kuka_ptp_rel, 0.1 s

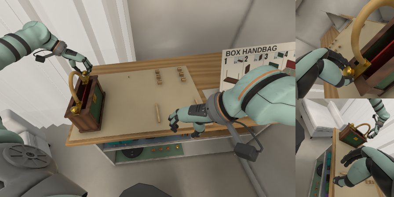R joints 85 41 -60 125 105 -75 33, 328 46 207, -1 0 -100, 1 100 0, 36, tips 13 15 105, 20 64 105, 6 64 106. L joints 30 96 -28 70 162 -90 -52, 439 546 177, 0 0 -100, -54 84 0, 18, tips 12 -23 104, 21 -54 105, 5 -53 105. Torso joints 227. Base. Head 27 42. Camera 142 40 547, 56 34 -76, 45 -89 -7

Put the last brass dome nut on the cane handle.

R: PTP_REL {A1 -0.17, A2 -0.03, A3 -0.05, A4 -0.06, A5 -0.10, A6 0.04, A7 -0.12}
R: GRIP(36.1)
L: PTP_REL {A1 0.01, A2 -0.54, A3 -0.06, A4 -0.17, A5 -0.51, A6 0.21, A7 -0.15}
L: GRIP(3.1)
